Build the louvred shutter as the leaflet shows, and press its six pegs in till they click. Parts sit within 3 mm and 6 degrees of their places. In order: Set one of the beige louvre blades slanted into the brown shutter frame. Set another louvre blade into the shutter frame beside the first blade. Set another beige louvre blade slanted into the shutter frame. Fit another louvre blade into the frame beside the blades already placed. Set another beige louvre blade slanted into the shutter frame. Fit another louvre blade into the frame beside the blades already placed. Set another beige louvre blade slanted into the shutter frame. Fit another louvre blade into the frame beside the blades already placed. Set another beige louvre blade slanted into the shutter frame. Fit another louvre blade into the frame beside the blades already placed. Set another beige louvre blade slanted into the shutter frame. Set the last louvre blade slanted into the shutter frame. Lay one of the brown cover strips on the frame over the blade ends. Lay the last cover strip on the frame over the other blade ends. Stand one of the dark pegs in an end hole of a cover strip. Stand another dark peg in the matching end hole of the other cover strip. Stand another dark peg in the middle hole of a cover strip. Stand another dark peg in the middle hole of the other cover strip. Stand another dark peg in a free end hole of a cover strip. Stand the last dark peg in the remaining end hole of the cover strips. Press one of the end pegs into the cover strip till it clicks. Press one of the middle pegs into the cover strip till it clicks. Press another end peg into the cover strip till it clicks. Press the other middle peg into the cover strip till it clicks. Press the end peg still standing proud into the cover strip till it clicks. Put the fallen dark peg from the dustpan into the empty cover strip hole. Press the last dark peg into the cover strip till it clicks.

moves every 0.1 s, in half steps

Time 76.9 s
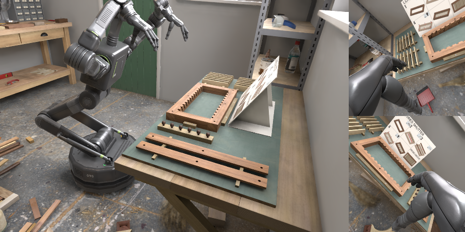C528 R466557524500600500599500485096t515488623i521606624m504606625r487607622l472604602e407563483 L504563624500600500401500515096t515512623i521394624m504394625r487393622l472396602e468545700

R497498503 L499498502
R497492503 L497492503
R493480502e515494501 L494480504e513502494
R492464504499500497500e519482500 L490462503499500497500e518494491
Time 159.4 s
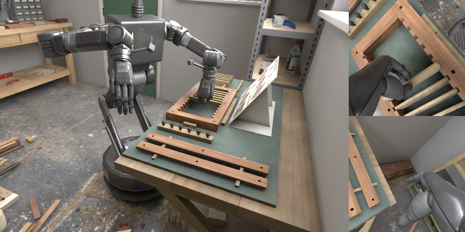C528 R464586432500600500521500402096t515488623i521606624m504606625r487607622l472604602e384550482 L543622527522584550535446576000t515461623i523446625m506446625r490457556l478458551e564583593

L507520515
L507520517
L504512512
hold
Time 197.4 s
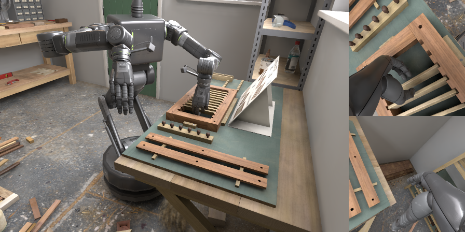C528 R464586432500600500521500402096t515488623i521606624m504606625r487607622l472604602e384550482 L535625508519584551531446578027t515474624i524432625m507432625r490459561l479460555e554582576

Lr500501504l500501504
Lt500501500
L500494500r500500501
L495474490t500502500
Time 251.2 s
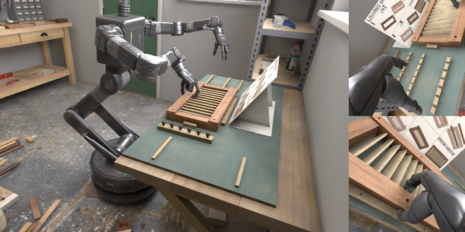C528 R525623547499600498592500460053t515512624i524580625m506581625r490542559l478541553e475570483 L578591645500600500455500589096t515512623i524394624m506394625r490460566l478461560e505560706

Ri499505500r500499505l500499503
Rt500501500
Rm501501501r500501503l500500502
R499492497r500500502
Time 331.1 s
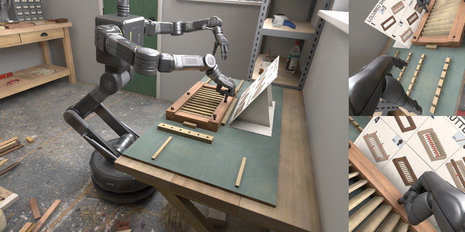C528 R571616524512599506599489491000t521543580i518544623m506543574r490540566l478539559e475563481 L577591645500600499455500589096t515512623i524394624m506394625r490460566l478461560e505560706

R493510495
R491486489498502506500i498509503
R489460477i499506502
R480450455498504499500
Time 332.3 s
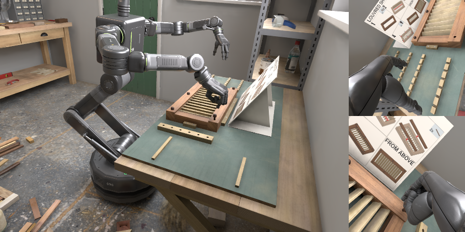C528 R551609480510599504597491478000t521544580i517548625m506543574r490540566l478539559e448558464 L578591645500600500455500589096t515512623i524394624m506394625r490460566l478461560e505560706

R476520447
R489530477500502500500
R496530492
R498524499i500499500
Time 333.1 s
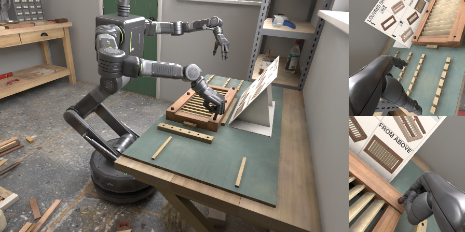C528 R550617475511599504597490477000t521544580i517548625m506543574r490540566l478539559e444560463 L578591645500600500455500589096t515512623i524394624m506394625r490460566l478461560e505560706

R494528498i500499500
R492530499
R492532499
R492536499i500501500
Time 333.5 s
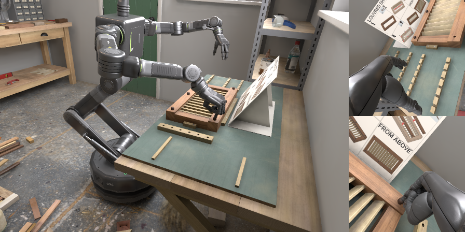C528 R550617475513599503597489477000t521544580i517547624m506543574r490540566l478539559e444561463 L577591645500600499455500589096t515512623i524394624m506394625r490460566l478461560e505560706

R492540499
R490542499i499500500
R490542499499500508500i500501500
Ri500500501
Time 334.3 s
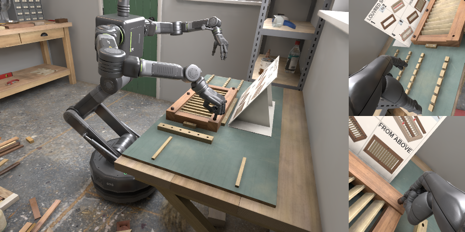C528 R550617475511599503597490477000t521544580i517547624m506543574r490540566l478539559e444561463 L575592648499600500452500588095t516509624i523400625m506397625r490460566l478461560e503560707

R487464502i499503501 L442516564504480501500t500489501i500514501m500512500
R480434508i499503501 L432518574503478503500t499487500i500511500m500512500
R459418526499500504500i500501500 L426518578503478503500t499488500i500511500m500512500
R436426539497500508500i500499500 L426520580503478503500t500488500i500510500m500512500
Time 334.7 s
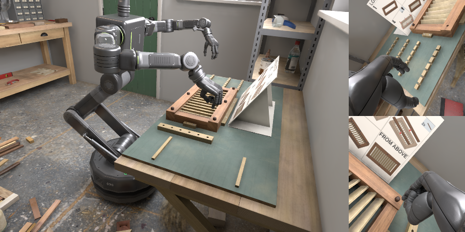C528 R543605479508600503597493477000t521544580i517549625m506543574r490540566l478539559e441556461 L561596663498600502439497579063t515493624i523416626m506413625r490460566l478461560e486558720

R427430547497500508500 L428522579503478503500t500488500i500511500m500512500
R425432546497500508500i500499500 L429524577504478506500t500489500i500505500m500511500
R423436545497500509500 L430532573504478506500t500497500i500505500m500505500
R421440545499500510500 L431542569505478504500t500498500m500503500
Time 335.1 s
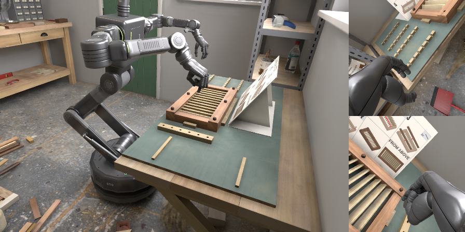C528 R527591488503600500597497477000t521544580i517548625m506543574r490540566l478539559e432551460 L547603679494600504427493568043t515483624i523425626m506424625r490460566l478461560e466551728

R417448545 L434558557504478506500t500498500i500503500m500502500
R415456543499500504500 L440570545504480506500t501488498i500507499m500507498r500500498l501500498
R427470534 L449584531504484506500t500499500i500501500m500501500r499500500l501500500e465486503
R445482525 L456594518504486506500t500501500i500498500m500498500r500500501
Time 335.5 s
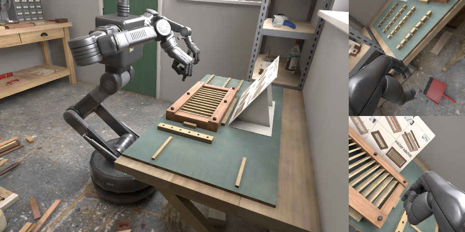C528 R511583496501600499597499477000t521544580i517548625m506543574r490540566l478539559e423550459 L534618688490599506419488558034t515478624i523429625m506428625r490460565l479461559e454544730

R470492513501500503500 L463598508504488508500r500500501l500500501
L465600503504488508500
L468602502504488506500
L468602502504490506500
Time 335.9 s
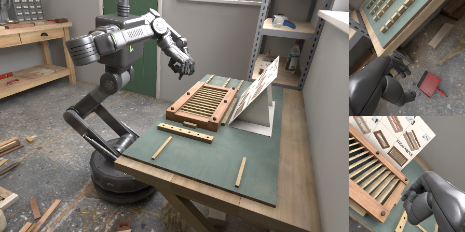C528 R509582497500600500597500477000t521544580i517548625m506543574r490540566l478539559e421549459 L528637689485599508416483551040t515480624i523426626m506425625r490460566l479461560e457545730

L468602502504490506500
L466602501504490506500
L466600501504488506500
L468598502504488506500
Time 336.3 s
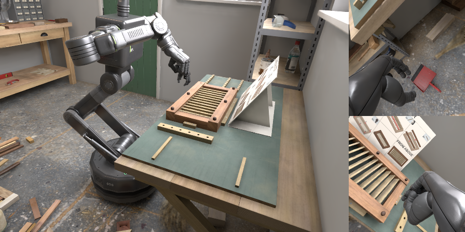C528 R509582497500600500597500477000t521544580i517548625m506543574r490540566l478539559e421549459 L520661689479597509413477543040t515480624i523426626m506425625r490460566l479461560e464551729

L472590503504490506500
L476574502504492506500
L485542499
L496514499
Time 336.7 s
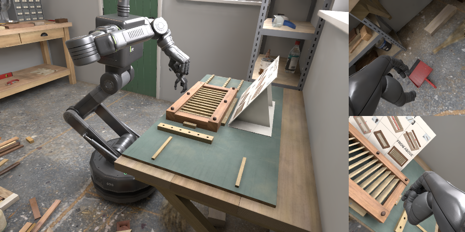C528 R509582497500600500597500477000t521544580i517548625m506543574r490540566l478539559e421549459 L515674690476597510411474538040t515480624i523426626m506425625r490460566l479461560e471558727

hold
hold
L500498500
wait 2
R503500499
hold
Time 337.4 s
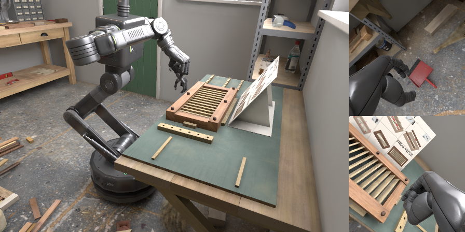C528 R509583497500600500597500477000t521544580i517548625m506543574r490540566l478539559e421549459 L515674690476597510411474538040t515480624i523426626m506425625r490460566l479461560e471559727

hold
R501500498
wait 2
B501503499
B505511497
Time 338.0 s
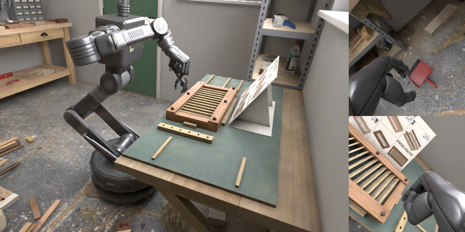C528 R509583497500600500597500476000t521544580i517548625m506543574r490540566l478539559e421549459 L516673690476597510411474539040t515480624i523426626m506425625r490460566l479461560e471558727

B511523495
B516535492
B520545490
B523552488
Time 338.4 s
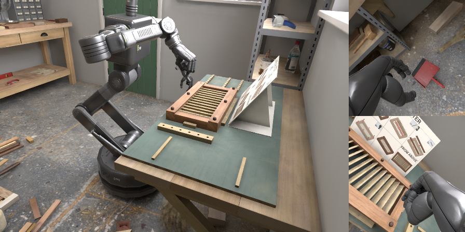C528 R518583509500600500597500474000t521544580i517548625m506543574r490540566l478539559e429549471 L530674702476597511412474541040t515480624i523426625m506425625r490460566l479461560e484559738

B525556487
B525556487
B524553488
B522548489
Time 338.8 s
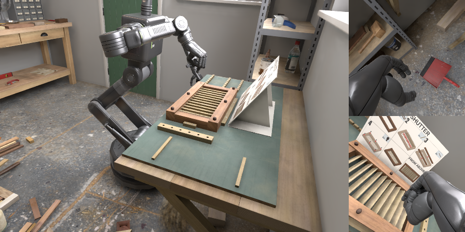C528 R532582527500600500595500470000t521544580i517548625m506543574r490540566l478539559e440549492 L551674719477597511414474544040t515480624i523426626m506425625r490460566l479461560e506558756

B518541490
B514531492
B509520495
hold
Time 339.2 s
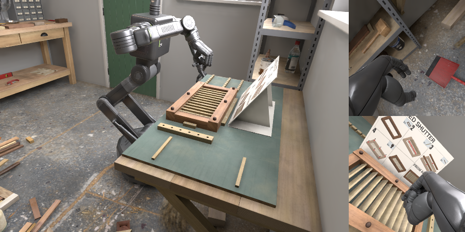C528 R539583535500600499595500468000t521544580i517548625m506543574r490540566l478539559e447550504 L562674726477596512415474546040t515480624i523426625m506425625r490460566l479461560e520558767

hold
hold
hold
hold
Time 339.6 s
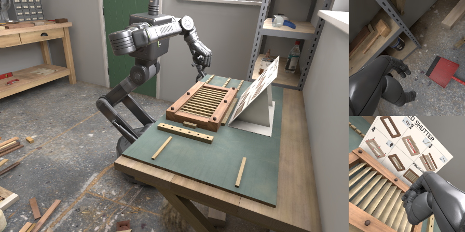C528 R538583534500600500595500468000t521544580i517548625m506543574r490540566l478539559e447549504 L561673726477597512415474546040t515480624i523426626m506425625r490460566l479461560e520558766

hold
hold
hold
hold
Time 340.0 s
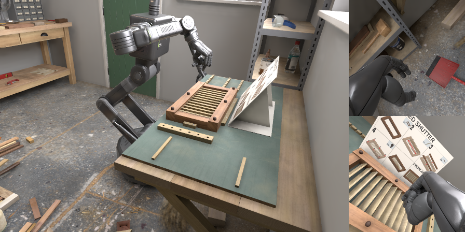C528 R538583534500600500595500468000t521544580i517548625m506543574r490540566l478539559e447549504 L561674726477597512415474546040t515480624i523426625m506425625r490460566l479461560e520558767

R497498497497500490500 L491516497499484502500
R496498494494500481500 L480534495499466502500
R492498493491500471500 L475542493499456502500
R493498491490500467500 L475542493499454502500
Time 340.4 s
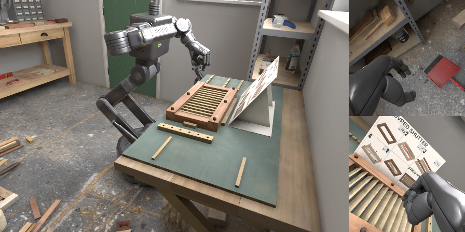C528 R538582533515599495594484469000t521544580i517548625m506543574r490540566l478539559e441551504 L557680725473596506407473525040t515480624i523426625m506425625r490460566l479461560e522562765

R491498490490500467500 L474544491499452504500
R493496491490500467500 L473546493499452504500
R494498494492500470500 L475546493499452504500
R496500494493500477500 L473546493499452504500
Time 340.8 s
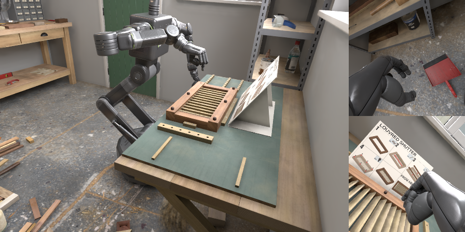C528 R537582532535593489588464470000t521544580i517548625m506543574r490540566l478539559e429552507 L552689723471596496404471497040t515480624i523426626m506425625r490460566l479461560e524570763

R497500497496500486500 L473546493499452504500
L473546493499452502500
L472546495499452504500
L473546493499454504500
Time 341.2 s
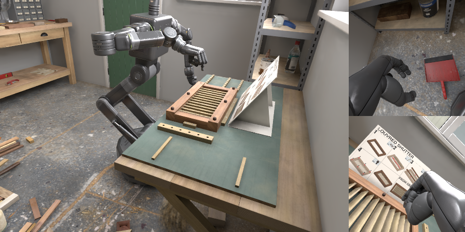C528 R537582531540591487586458471000t521544580i517548625m506543574r490540566l478539559e426553508 L546699721472595485412468465040t515480624i523426626m506425625r490460566l479461560e525579760

L473546493499454504500e503544480
L471546492499454504500e501544479
L473546493499454504500e499544478
L470546494499452504500
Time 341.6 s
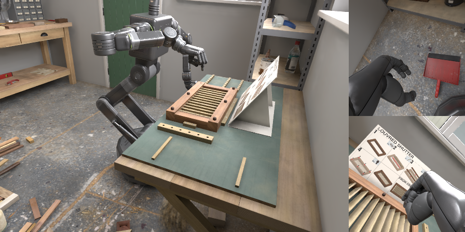C528 R537582531540591487586458471000t521544580i517548625m506543574r490540566l478539559e426553508 L539710720477594474432465436040t515480624i523426626m506425625r490460566l479461560e525588756

L471546492499452502500
L473546493501454503500
L471546492501454504500
L473544493499454504500e475544481
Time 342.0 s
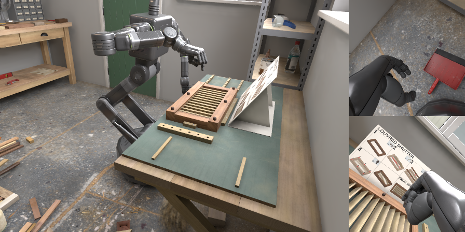C528 R537582531540591487586458471000t521544580i517548625m506543574r490540566l478539559e426553508 L534720718485593467458464417040t515480624i523426626m506425625r490460566l479461560e522598751

L473544493499456504500e461546484
L474540495499460504500e457542485
L484524497499474502500e472526490
hold
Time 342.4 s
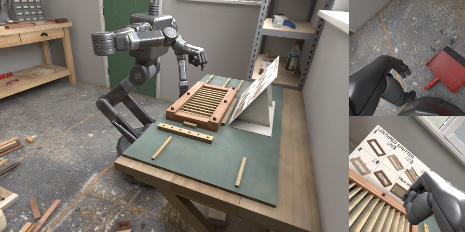C528 R537581531540591487586458471000t521544580i517548625m506543574r490540566l478539559e426553508 L530726717491593463479462410040t515480624i523426626m506425625r490460566l479461560e515606748

R503500499
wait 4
L502500501
hold
L503500499
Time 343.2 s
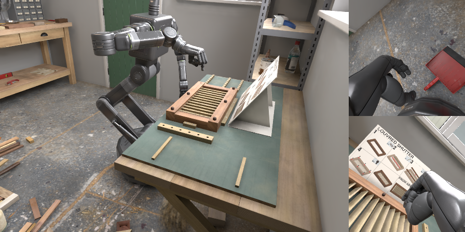C528 R537581531540591487586458471000t521544580i517548625m506543574r490540566l478539559e426553508 L530726717491593463479462410040t515480624i523426626m506425625r490460566l479461560e515606748

hold
hold
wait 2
R502498501 L500502500e491506501
L500508500e484512503
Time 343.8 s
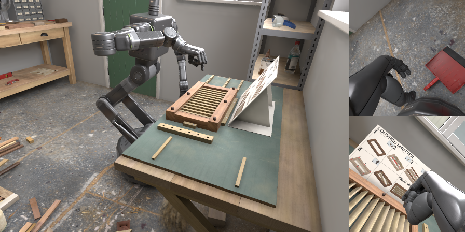C528 R537581531540591487586458471000t521544580i517548625m506543574r490540566l478539559e426553508 L530727716491593463479462410040t515480624i523426626m506425625r490460566l479461560e514606748

L499512502e482518504
Re500516500 L500516500e484520503
R503498499e503520499 L500518500e487524502
Re503524499 L498522499e487528502
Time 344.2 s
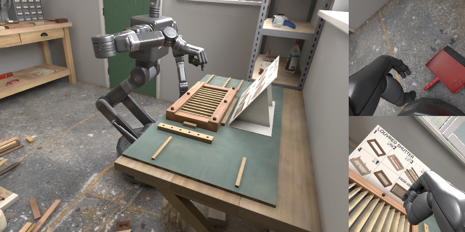C528 R537581531540591487586458471000t521544580i517548625m506543574r490540566l478539559e426556507 L530730717491593463479462410040t515480624i523426626m506425625r490460566l479461560e511610749

R500498500e504528499 L500526500e486532504
Re505532498 L500530500e487536502
R502498501e510536497 L500532500e489538502
Re512538496 L500534500e489540502
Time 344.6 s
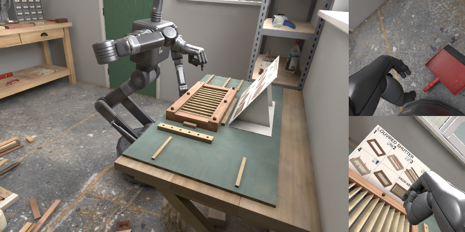C528 R536581531540591487586458471000t521544580i517548625m506543574r490540566l478539559e428562507 L529736717491593463479462410040t515480624i523426625m506425625r490460566l479461560e508618749

R503498499e514540496 L500538500e491542501
Re515542494 L502540501e491544501
Re519546494 L500542500501500503500e489548501
R502498501e522546493 L500544500e491548501
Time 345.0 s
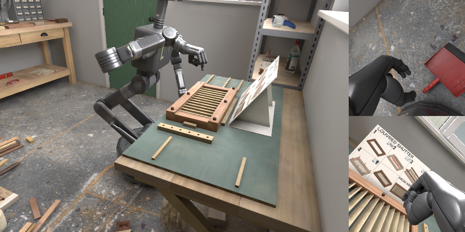C528 R537581531540591487586458471000t521544580i517548625m506543574r490540566l478539559e431571506 L529745717491593464479463410040t515480624i523426625m506425625r490460566l479461560e506627749

Re527548490 L500546500e492550499
Re529548489 L498546499e490550499
Re531546490 L500546500e490548499
Re534544488 L500548500e491548497
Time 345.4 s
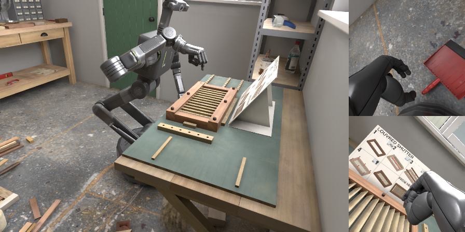C528 R537581531540591487586458471000t521544580i517548625m506543574r490540566l478539559e437581504 L529755717490593464479463410040t515480624i523426626m506425625r490460566l479461560e504637749

Re538544488 L500548500e489548496
Re541544487 L500546500e489550496
Re545542486 L500542500e490546499
Re550542485 L500540500e492544499
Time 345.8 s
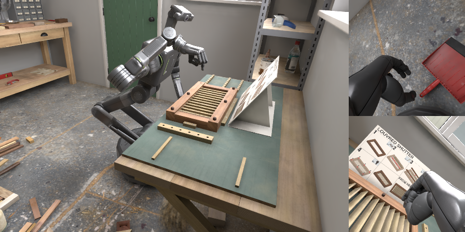C528 R537581531540591487586458471000t521544580i517548625m506543574r490540566l478539559e445590501 L529765717490593464479463410040t515480624i523426626m506425625r490460566l479461560e502647748

Re551540486 L500540500e490544499
R500500500e553538487 L503540499e490544499
Re560536487 L500540500e490544499
Re566536487 L500538500e489542501
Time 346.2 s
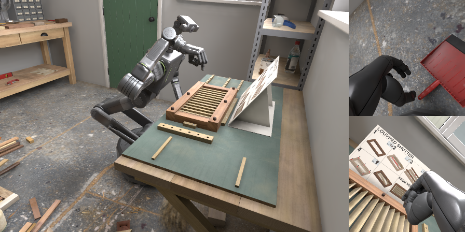C528 R537581531540591487586458471000t521544580i517548625m506543574r490540566l478539559e456598498 L529773717490593464479463410040t515480624i523426626m506425625r490460566l479461560e500657748

Re570534488 L502532501e489540502
Re567528491 L500530500e489536501
R499500502e555522494 L503526499e486532497
Re542516495 L503522499499500497500e484528492
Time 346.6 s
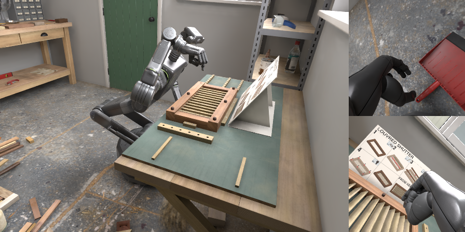C528 R537581531540591487586458471000t521544580i517548625m506543574r490540566l478539559e469604496 L529780717490593464479463410040t515480624i523426626m506425625r490460566l479461560e498664748

Re535512497 L500520500e480524491
Re528510499 L500516500e481522489
R500502500 L500514500e479520488
L501508498e477516486
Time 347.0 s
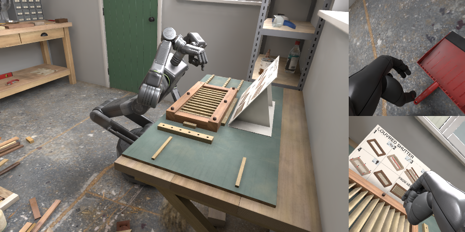C528 R537581531540591487586458471000t521544580i517548625m506543574r490540566l478539559e476606496 L530783717491593464479462410040t515480624i523426626m506425625r490460566l479461560e494669746

R500502500 L500504500e477512486
Le482506490
hold
hold
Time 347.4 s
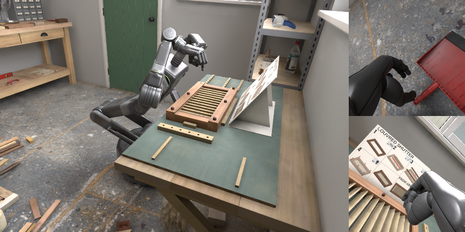C528 R537581531540591487586458471000t521544580i517548625m506543574r490540566l478539559e476606496 L530784717491593464479462410040t515480624i523426626m506425625r490460566l479461560e490670744

B500499500
B498492500
B495478500
B492463500
